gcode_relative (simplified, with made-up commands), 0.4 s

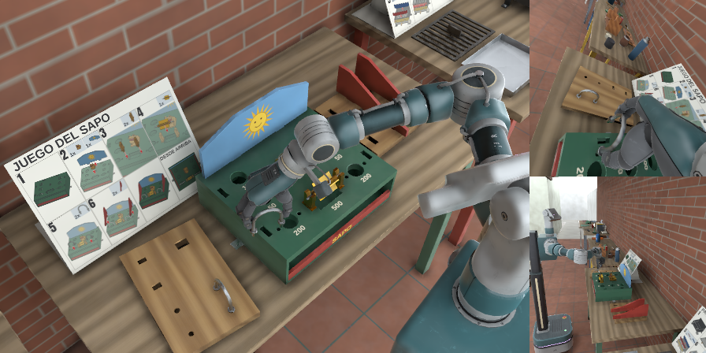R 499 -87 176, 0 -1 -100, 57 82 -1, 63, tips 15 7 125, 23 88 125, 6 81 125, -10 42 56, -22 42 51. Base. Camera 36 442 1152, 42 -48 -77, -76 -65 -1

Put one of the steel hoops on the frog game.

G91 G1 X-5.7 Y-46.5 Z3.0 A0.0 B0.2 C15.6 S48.0
